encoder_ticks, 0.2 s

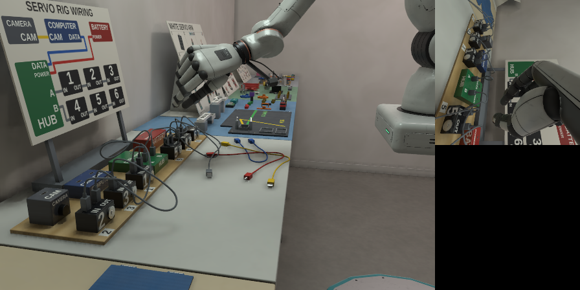R joints -9 23 118 -34 -38 -11, 733 184 174, 72 -7 -69, 31 92 23, 3, tips 30 46 177, 30 88 178, 8 53 98, -14 52 85, -30 52 79. Torso joints 584. Base. Camera 407 1161 344, 22 -94 -28, -97 -23 1
1949,2312,3389,1659,1614,1926,3,30,46,177,30,88,178,8,53,98,-14,52,85,-30,52,79,584,0,0,2048

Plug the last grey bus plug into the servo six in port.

1885,2288,3422,1885,1673,1709,3,30,46,177,30,87,178,8,53,98,-14,51,86,-29,52,79,584,0,0,2048
